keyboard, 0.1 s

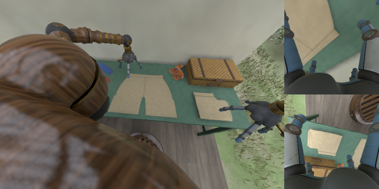R 608 588 154, 0 100 0, -80 0 60, 195, tips 0 -110 179, 146 0 158, 0 109 179, -146 0 158. L -122 718 738, 0 100 0, -100 0 7, 195, tips 0 110 179, 146 0 157, 0 -110 179, -146 0 157. Base. Head 37 60. Camera 1647, 0 87 50, 100 0 0

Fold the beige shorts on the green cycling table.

R> a19 f2 w12 q1 x7 thumb 0 5 0 middle 0 -5 0 L> f1 x8 thumb 0 -6 0 middle 0 6 0
